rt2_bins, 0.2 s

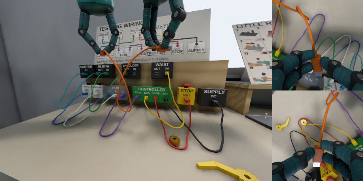R 426 -60 244, 10 -8 -99, 82 57 4, 8, tips 0 -12 145, 12 12 146, -12 13 147. L 471 101 243, 12 -2 -99, -23 97 -5, 7, tips 0 11 145, 12 -12 146, -12 -14 147. Base. Head 0 9. Camera 188 0 165, 99 0 -16, 0 -100 0

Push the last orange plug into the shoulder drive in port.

0 143 123 127 128 128 158 255 128 128 128 128 128 128 128 128 128 143 117 125 127 128 104 255 128 130 129 128 126 129 128 126 129 128 128 128 128 128
